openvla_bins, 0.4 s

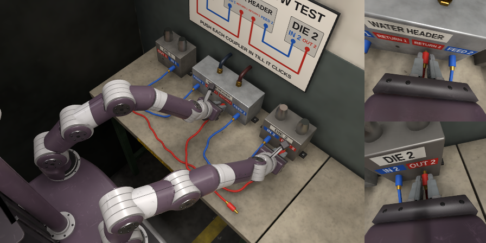R 358 117 1185, 59 -14 80, 70 58 -42, 16. L 153 -59 1312, 56 -11 82, 71 58 -40, 17. Base. Camera 1117, -4 -56 -83

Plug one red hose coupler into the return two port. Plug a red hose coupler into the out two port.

133 123 129 128 128 128 0 132 124 129 128 128 128 0 128 128 128
